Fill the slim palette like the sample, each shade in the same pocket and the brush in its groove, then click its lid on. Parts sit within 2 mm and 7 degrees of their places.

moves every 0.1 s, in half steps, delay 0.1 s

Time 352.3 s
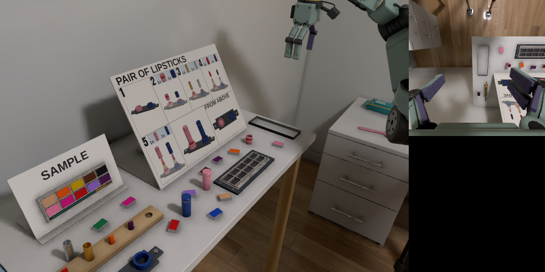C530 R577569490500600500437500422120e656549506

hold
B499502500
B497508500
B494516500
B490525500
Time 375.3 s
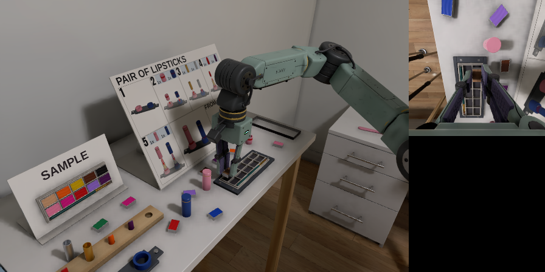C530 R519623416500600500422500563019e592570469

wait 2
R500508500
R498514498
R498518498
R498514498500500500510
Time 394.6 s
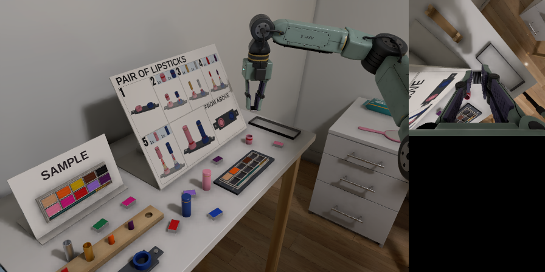C530 R545612488500600501600500506019e634564476

R491514402498538500500e494510505
R488518411498538502500e490508503
R486518415498538500500e482508504
R486518417498538500500e477516509
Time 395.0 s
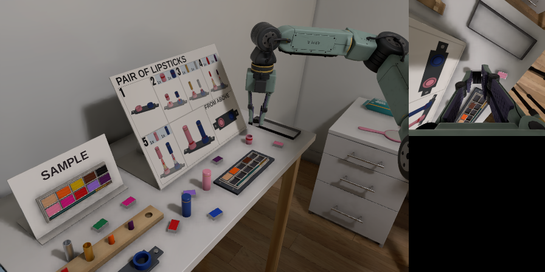C530 R545614469500600501598500478019e634563476

R487520421498538500500e474510505
R488522429498538500500
R488522431500538500500
R489524443500532502500
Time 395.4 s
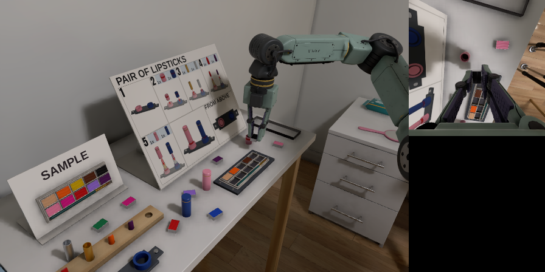C530 R542618452500600500588500453019e629564476

R493524457498524502500
R498518478498514500500
R499510492
R500504500
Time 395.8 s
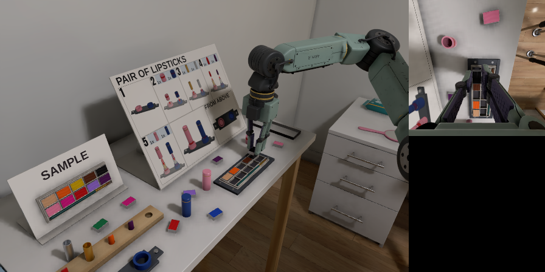C530 R541623443500600500578500437019e625562475

hold
hold
hold
hold
R498508502
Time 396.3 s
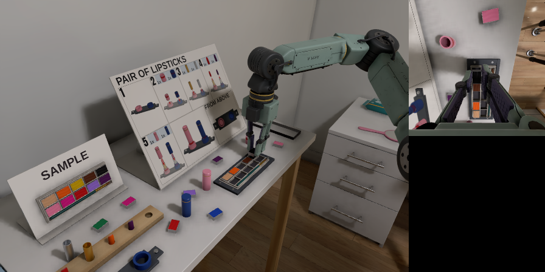C530 R541623443500600500578500437019e625562475

R498516502
R500518502
R500514500500500500510
R500508500500500500505
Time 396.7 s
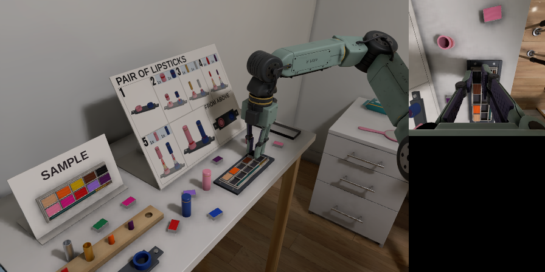C530 R541626443500600500578500437019e625563475

hold
hold
hold
hold
R506480503500498500500
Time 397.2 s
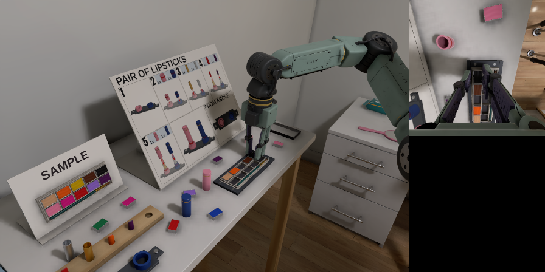C530 R540627443500600500578500437023e625563476

R515462512500496500510
R542464533500490502500
R571484554500484500518e587520506
R586496567500480500500
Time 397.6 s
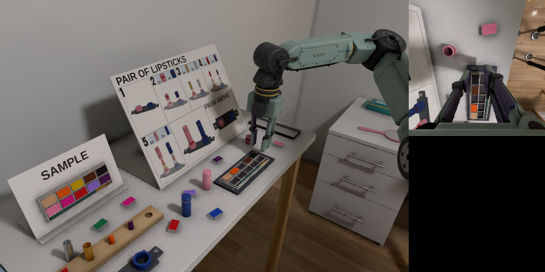C530 R546621448500600500581500441032e630562475

R584502565500480500509
R562510547500486500500
R537516528500492498500
R515516512
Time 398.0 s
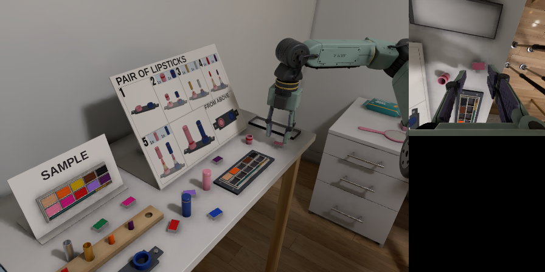C530 R561622459499600500587501451044e650568475

R504510504
R500504500
hold
hold
R500512500500498500500
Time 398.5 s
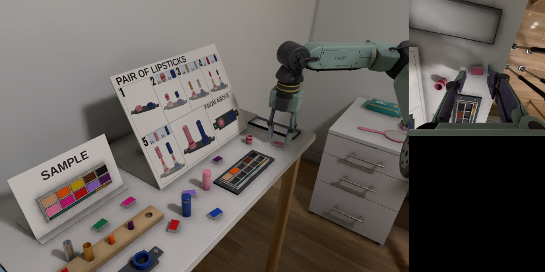C530 R562624460500600500588500452044e652569475

R500522500502498500494
R500524500
R500516500
hold
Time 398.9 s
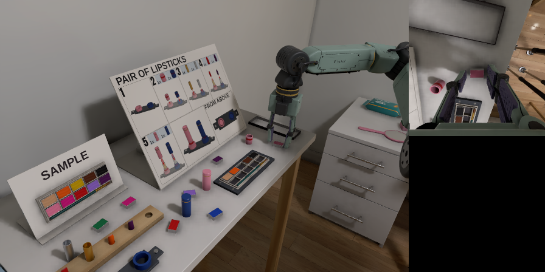C530 R562627460500600501588500453041e651570476

hold
R500500500500500500488
hold
hold
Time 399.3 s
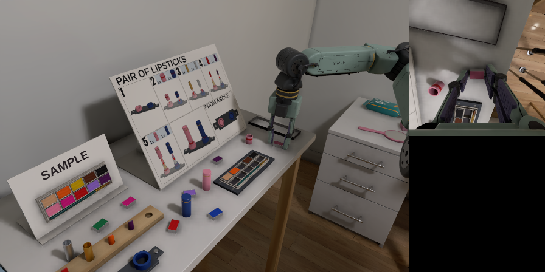C530 R562628460500600501588500453035e651571476

hold
hold
hold
R500478500500494500500
R498454498500486500500
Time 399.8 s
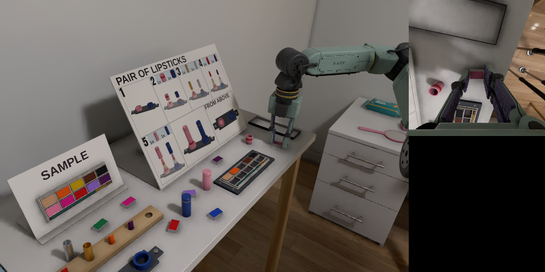C530 R562628460500600501588500453030e651571476

R493438491500476500500e488488499
R486438481498466500500
R477450472498462498500
R472462465500462498500
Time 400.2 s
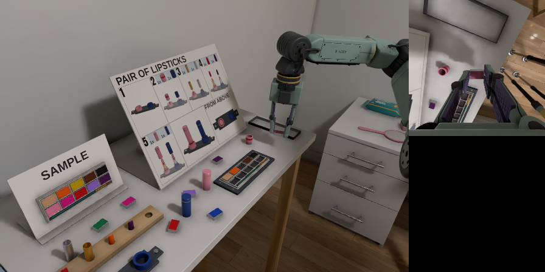C530 R560616458500600500596500471030e649568475

R465478458500462500500
R461490454500462502500
R456500447500462500500
R453504443500462500500
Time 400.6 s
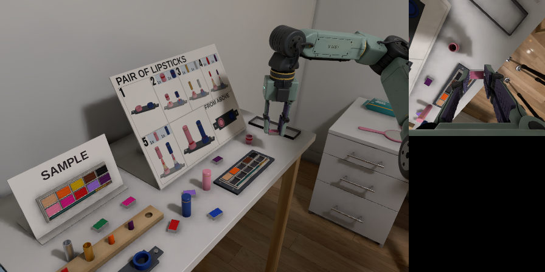C530 R553611449500600500600500498030e639566476

R451508443500462500500
R451510443498460502500
R451510441498460500500e426512500
R451510443500462500500e425512496
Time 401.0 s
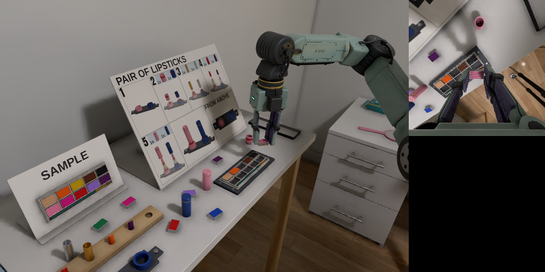C530 R543613437500600500596500526030e625566477

R451508443500462500500
R451508441500462502500
R451508443500462502500
R451510441500460502500
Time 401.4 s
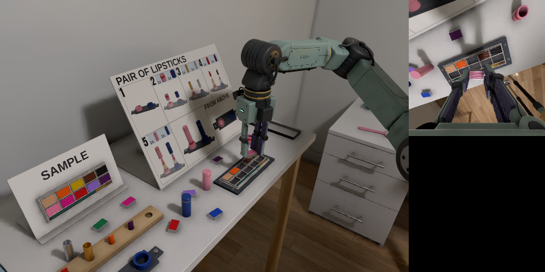C530 R532615423500600500584500555030e605568474

R456514447498462500500
R463522454498464500500
R472532469500470500500
R486536483500476502500
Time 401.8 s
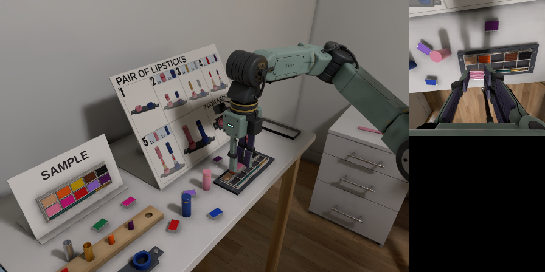C530 R524620414501600500567499574030e593571470

R495526494
R500512498
R500504500500500500500
hold
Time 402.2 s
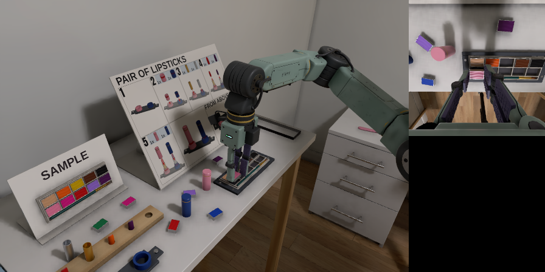C530 R523623413500600500563500578030e592573471

hold
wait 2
R500508502
R500514502500502500500
R500514500
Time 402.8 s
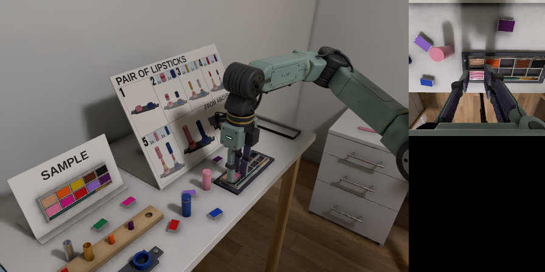C530 R523624413500600500563500578030e592573471

R500508500500502500510
R500504498500500500505
hold
hold
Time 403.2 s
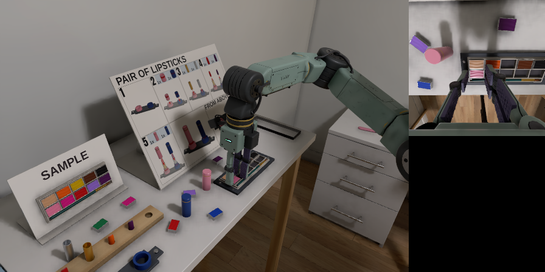C530 R523626413500600500563500577035e592574471

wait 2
R500478500e498498498
R496456498
R477436495
R454430487500500500503
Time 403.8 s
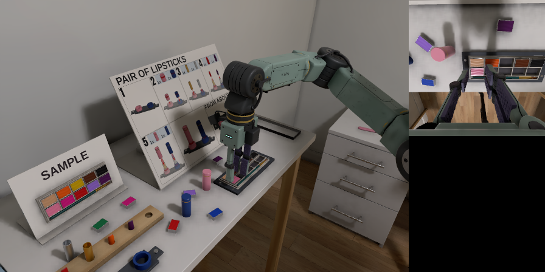C530 R523622413500600500563500577035e592573470

R429446478
R412472474500498500504
R400490471
R398500469500498502500
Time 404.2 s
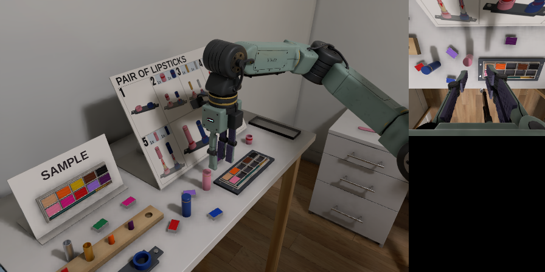C530 R510611409500600500563500578039e581567462

R398502469500498502500
R398502469500498502503
R400502471502498502500
R398502471
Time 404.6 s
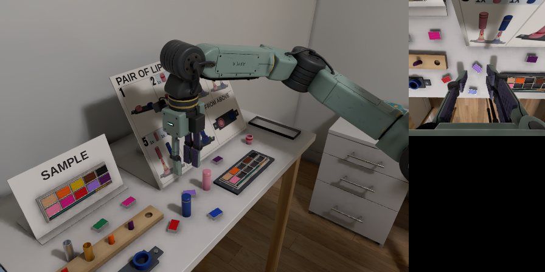C530 R489610402501600499562500579042e565568447

R396504470500498502500
R398512471
R415536476
R433558481502498504503
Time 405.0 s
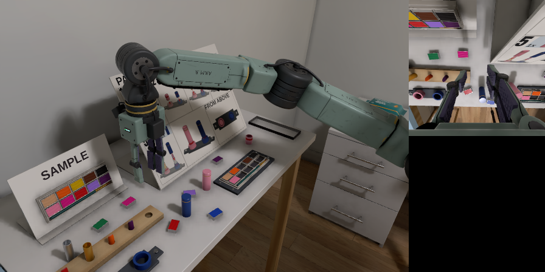C530 R468611396501600499561500580042e550571425

R459560491502498504503
R482548498
R494530501
R498516502
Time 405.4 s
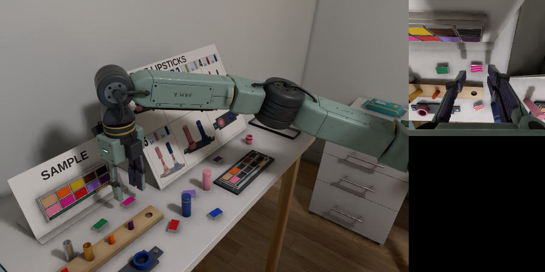C530 R459621393500600500560500580045e545577415

R500506500
hold
R500500500
hold
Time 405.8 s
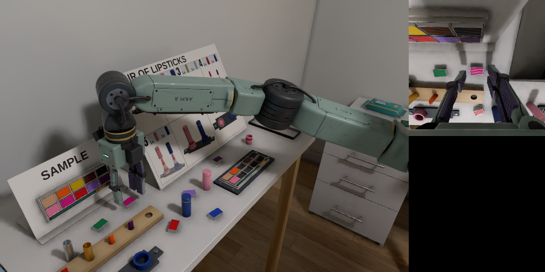C530 R459624393500600500560500580045e545578416

hold
R500512500
R500524500500500500493
R498526500
R498518500
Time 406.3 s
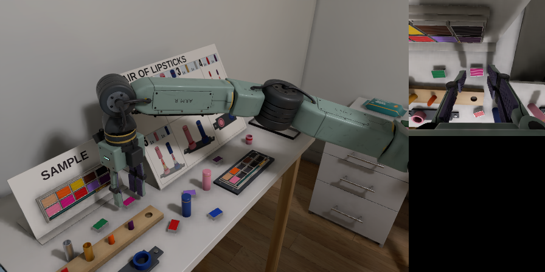C530 R459626393500600500560500580043e545579417

hold
hold
hold
R500500500500500500489
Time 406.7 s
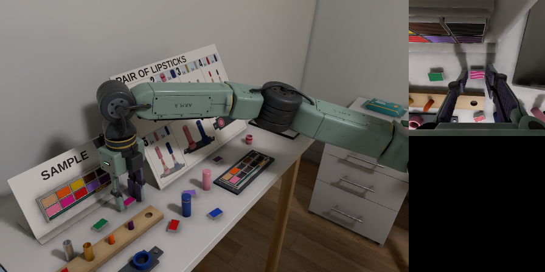C530 R458628393500600500560500580038e545580417

hold
hold
hold
hold
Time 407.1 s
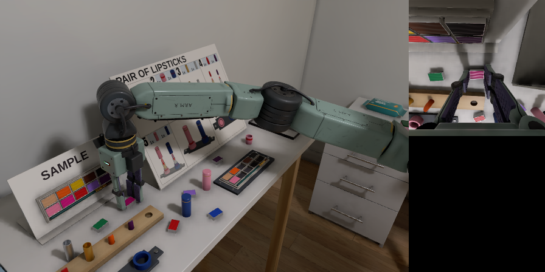C530 R458628393500600500560500580030e545580417

R500500500500500500496
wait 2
R502476500
R506448501
R523422507
R544416517
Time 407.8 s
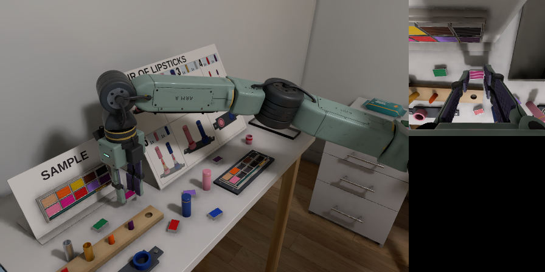C530 R459621393500600500560500580030e545578417

R572432528
R595460535500502498500
R609484540
R609496540498502496500e575494606
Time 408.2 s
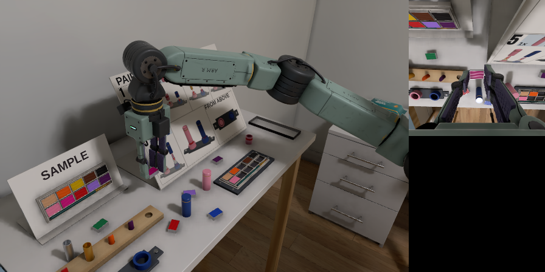C530 R475609399499600501561500580030e554569433

R611502540e578500598
R609502540498502496500e580500585
R611502540500502498500e587496579
R611500540500502498500e586498569
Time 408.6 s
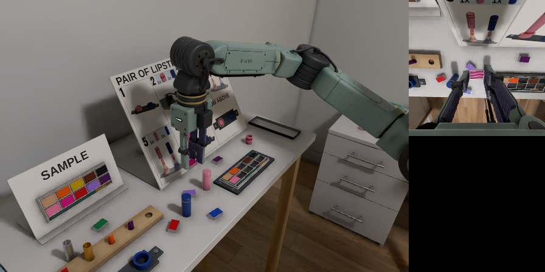C530 R501609409499600500562501579030e575567457

R609502540
R607510540
R594534533500502496500
R578556527
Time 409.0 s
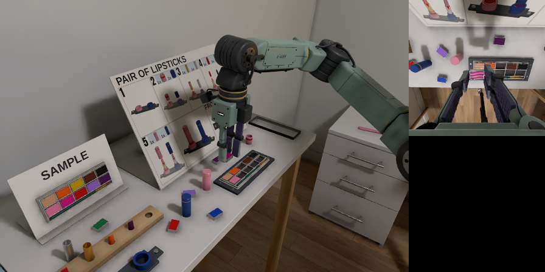C530 R520611416499600500562500578030e590567467

R546564517498502498500
R519552508
R504534502
R500514498
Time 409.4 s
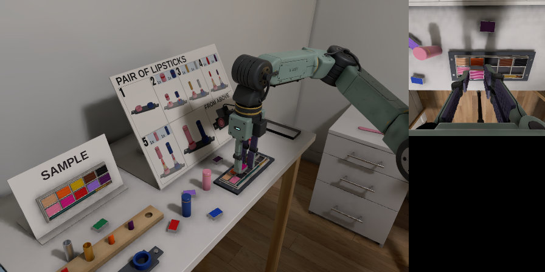C530 R528623419500600500563500578030e600574474

hold
R500502500
hold
hold
